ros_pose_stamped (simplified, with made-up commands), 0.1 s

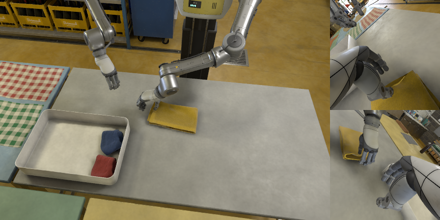R 584 -405 165, 0 0 -100, 77 64 0, 44, tips 14 20 134, 24 81 136, 6 81 135, -12 81 131. L 620 -215 49, 0 1 -100, 9 100 1, 44, tips 14 -21 134, 25 -81 135, 7 -81 135, -11 -81 131. Base. Camera 1423 -20 1065, -61 -9 -79, -15 99 1
right_pose: {position: {x: 0.5839, y: -0.4049, z: 0.1653}, orientation: {x: -0.424, y: -0.906, z: 0.000, w: 0.001}}
right_gripper: {position: 0.0441}
right_thumb: {thumb_x: 0.0136, thumb_y: 0.0205, thumb_z: 0.1340}
right_index: {index_x: 0.0243, index_y: 0.0806, index_z: 0.1357}
right_middle: {middle_x: 0.0062, middle_y: 0.0811, middle_z: 0.1350}
right_ring: {ring_x: -0.0116, ring_y: 0.0812, ring_z: 0.1314}
left_pose: {position: {x: 0.6197, y: -0.2147, z: 0.0489}, orientation: {x: -0.046, y: -0.999, z: -0.003, w: 0.001}}
left_gripper: {position: 0.0435}
left_thumb: {thumb_x: 0.0137, thumb_y: -0.0210, thumb_z: 0.1338}
left_index: {index_x: 0.0247, index_y: -0.0807, index_z: 0.1352}
left_middle: {middle_x: 0.0066, middle_y: -0.0807, middle_z: 0.1351}
left_ring: {ring_x: -0.0113, ring_y: -0.0809, ring_z: 0.1312}
base: {forward: 0.0000, left: 0.0000, turn_left: 0.000}

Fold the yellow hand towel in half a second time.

right_pose: {position: {x: 0.5839, y: -0.4060, z: 0.1651}, orientation: {x: -0.424, y: -0.906, z: 0.001, w: 0.001}}
right_thumb: {thumb_x: 0.0138, thumb_y: 0.0205, thumb_z: 0.1340}
left_pose: {position: {x: 0.6192, y: -0.2030, z: 0.0835}, orientation: {x: 0.001, y: -1.000, z: -0.002, w: 0.001}}
left_gripper: {position: 0.0437}
left_thumb: {thumb_x: 0.0134, thumb_y: -0.0205, thumb_z: 0.1340}
left_middle: {middle_x: 0.0066, middle_y: -0.0814, middle_z: 0.1349}
left_ring: {ring_x: -0.0112, ring_y: -0.0809, ring_z: 0.1311}
base: {forward: -0.0001, left: -0.0001, turn_left: 0.000}
